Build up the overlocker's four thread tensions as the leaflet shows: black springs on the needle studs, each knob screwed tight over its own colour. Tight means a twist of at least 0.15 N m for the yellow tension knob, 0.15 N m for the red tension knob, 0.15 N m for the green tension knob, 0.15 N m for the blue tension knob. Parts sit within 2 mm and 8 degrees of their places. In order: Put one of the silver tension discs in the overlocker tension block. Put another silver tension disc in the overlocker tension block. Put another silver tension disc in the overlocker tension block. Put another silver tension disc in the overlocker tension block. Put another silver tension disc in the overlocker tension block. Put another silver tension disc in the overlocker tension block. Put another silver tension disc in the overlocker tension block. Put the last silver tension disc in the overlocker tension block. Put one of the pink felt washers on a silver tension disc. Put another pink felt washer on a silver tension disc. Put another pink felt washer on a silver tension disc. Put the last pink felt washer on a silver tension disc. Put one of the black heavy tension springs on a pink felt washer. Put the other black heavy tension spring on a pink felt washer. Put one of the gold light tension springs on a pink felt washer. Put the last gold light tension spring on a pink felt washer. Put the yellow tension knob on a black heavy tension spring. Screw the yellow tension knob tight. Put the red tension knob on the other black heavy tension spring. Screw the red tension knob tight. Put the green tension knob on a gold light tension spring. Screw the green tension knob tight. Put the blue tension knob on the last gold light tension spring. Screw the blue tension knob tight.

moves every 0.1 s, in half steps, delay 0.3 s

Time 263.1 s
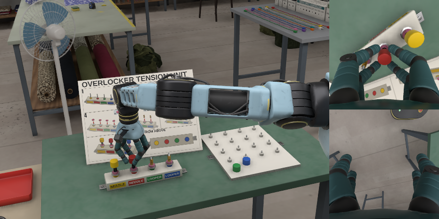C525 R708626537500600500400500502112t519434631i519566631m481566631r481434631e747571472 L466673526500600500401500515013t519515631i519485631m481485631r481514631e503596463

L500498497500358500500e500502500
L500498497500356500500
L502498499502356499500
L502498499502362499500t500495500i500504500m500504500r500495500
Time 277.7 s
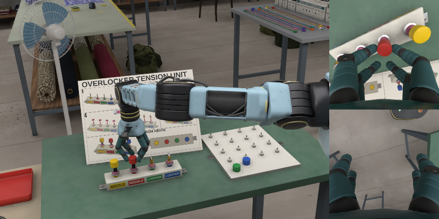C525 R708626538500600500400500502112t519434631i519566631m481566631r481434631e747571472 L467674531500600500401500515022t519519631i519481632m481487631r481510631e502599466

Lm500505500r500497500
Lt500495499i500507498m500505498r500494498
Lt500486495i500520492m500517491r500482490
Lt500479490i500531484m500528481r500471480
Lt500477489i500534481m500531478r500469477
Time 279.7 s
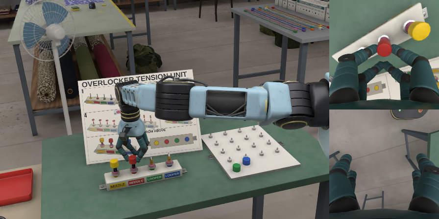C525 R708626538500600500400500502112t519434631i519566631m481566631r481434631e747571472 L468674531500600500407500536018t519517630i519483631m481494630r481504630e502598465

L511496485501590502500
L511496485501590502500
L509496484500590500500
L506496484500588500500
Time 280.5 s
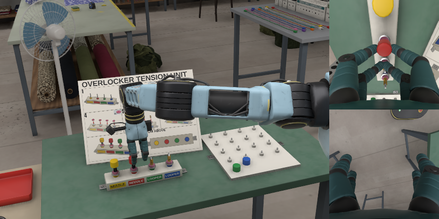C525 R708626538500600500400500502112t519434631i519566631m481566631r481434631e747571472 L471674527500600500490500600017t519517630i519483631m481494630r481504630e503596461

L498494487500574500500
L498496490500562500500
L497496492500552500500
L497494492501548502500
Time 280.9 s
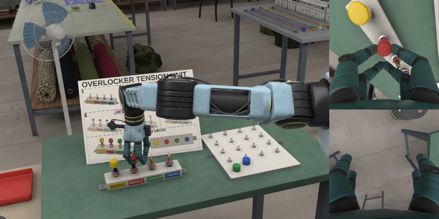C525 R708626538500600500400500502112t519434631i519566631m481566631r481434631e747571472 L470674524500600500543500590017t520517630i519483631m481494630r481504630e503594459

L497496492501548502500
L498496494501546502500
L498494494500538500500
L499494496500528500500t498478490i501534481
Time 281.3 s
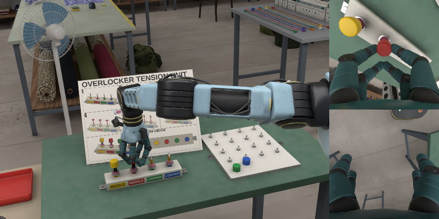C525 R708626538500600500400500502112t519434631i519566631m481566631r481434631e747571472 L469674523500600500572500570017t520517630i519483631m481494630r481504630e503594459

L500494497500520500500i501534481
L500496497501518502500i501534481
L500496497501516502500i501534480e499508496
L500496497503518500500i501534481
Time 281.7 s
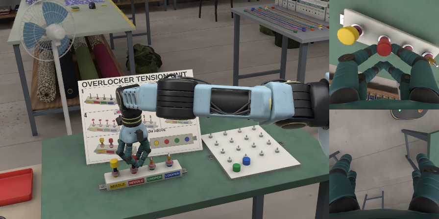C525 R708626538500600500400500502112t519434631i519566631m481566631r481434631e747571472 L469674522500600499583500555017t520517630i519483631m481494630r481504630e503594458

L500496497502518499500i502534481
L500494497500518500500i502534481
L500494497500518500500i502534481
L500496497501518502500i502534481
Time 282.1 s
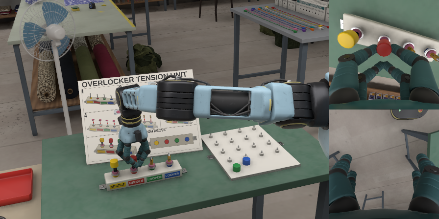C525 R708626538500600500400500502112t519434631i519566631m481566631r481434631e747571472 L468674522500600500588500548017t520517630i519483631m481494630r481504630e503595458

L500496497501518502500i502534480
L503498498500498500500i502534480
Li502534480
Li502534480
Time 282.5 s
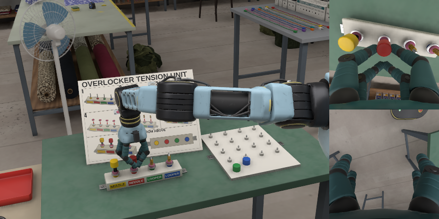C525 R708626538500600500400500502112t519434631i519566631m481566631r481434631e747571472 L468674522500600500592500539017t520517630i519483631m481494630r481504630e503595458

Li502534480
Li502534480
Lt499483492i502528485m500525484r500474483
L503494498500498500500t499493498i501512496m500510495r500490495
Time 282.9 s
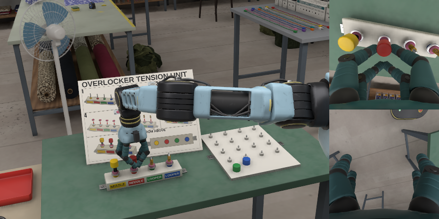C525 R708626538500600500400500502112t519434631i519566631m481566631r481434631e747571472 L468674522500600500591500542017t520517630i519483631m481494630r481504630e503595458

L502492499501496502500t500501500i500499500m500499500r500501500
L502492499503496500500t500503500i500497500m500497500r500503500
Lt500504500i500495500m500495500r500505500
Lt499509500i500491500m500485500r500517500
L503498498500500500500t499510500
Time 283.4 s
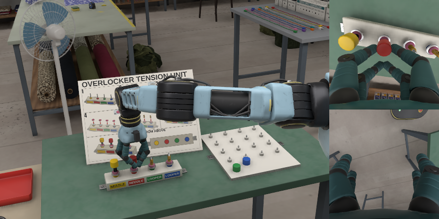C525 R708626538500600500400500502112t519434631i519566631m481566631r481434631e747571472 L468673522500600500590500544023t520520631i519480631m481491631r481507631e503595458

Lt499504500i500498500r500513500
Lt500498500m500494500r500507500
Lt500496500
Li500502500
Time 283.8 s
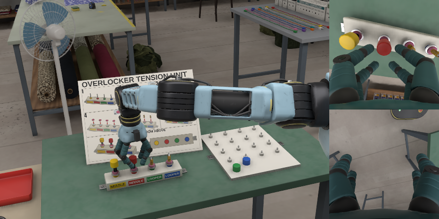C525 R708626537500600500400500502112t519434631i519566631m481566631r481434631e747571472 L468673522500600500590500544039t519528631i519473631m481479631r481521631e503595458

hold
L500498497
hold
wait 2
L500482497
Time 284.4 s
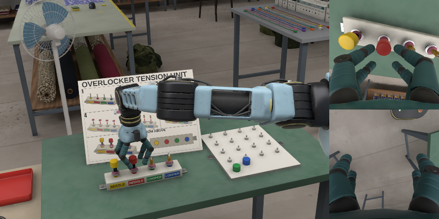C525 R708626538500600500400500502112t519434631i519566631m481566631r481434631e747571472 L468673522500600500590500544032t519524631i519476631m481476631r481524631e503595458

L503464498t500497500i500503500m500503500r500497500
L517440500t500495499i500509498m500508498r500491498
L537430501500498500500t500497500i500503500m500503500r500497500
L569446505500488500500t500494498i500511497m500510497r500489497
L599474509500474500500t500500501i500498501m500498501r500502501
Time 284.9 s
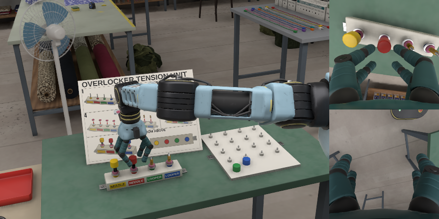C525 R708626538500600500400500502112t519434631i519566631m481566631r481434631e747571472 L469666522500600500590500544024t519521630i519480631m481480630r481520631e504594456

L620496511499458498500e508486480
L627504511499446498500e505492487
L627506511500440497500
L626506510500438497500
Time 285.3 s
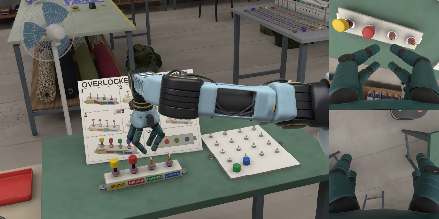C525 R708626537500600500400500502112t519434631i519566631m481566631r481434631e747571472 L486662524499600500581501559023t519520631i519481631m481480631r481519631e506590452

L626508510500438497500i500499500
L626512510500438497500
L626522512500438497500
L623532512500438497500
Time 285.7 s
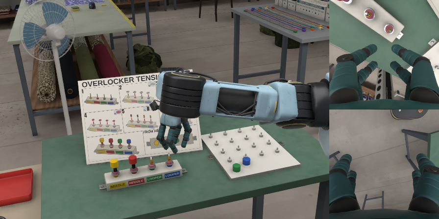C525 R708626537500600500400500502112t519434631i519566631m481566631r481434631e747571472 L508663526499600500553500584025t519521631i519479631m481479631r481520631e506589452

L617544511500438497500
L613550509500438497500
L609552509500438497500
L603550508502438499500
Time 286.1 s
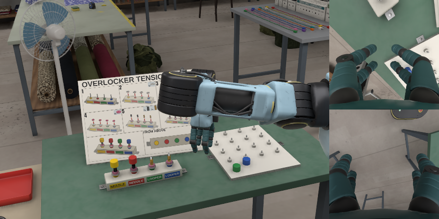C525 R708626538500600500400500502112t519434631i519566631m481566631r481434631e747571472 L529669529499600500518500598025t519521631i519479631m481479631r481521631e504592459

L586542508502446499500
L567532505502456499500
L538518503500472500500
hold
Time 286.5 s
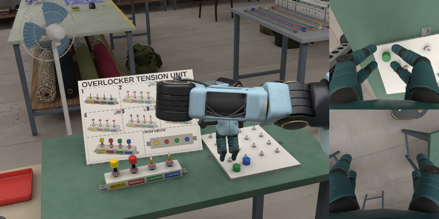C525 R708626538500600500400500502112t519434631i519566631m481566631r481434631e747571472 L545677530499600500486500599025t519521631i519479631m481479631r481521631e502602470

hold
hold
hold
hold
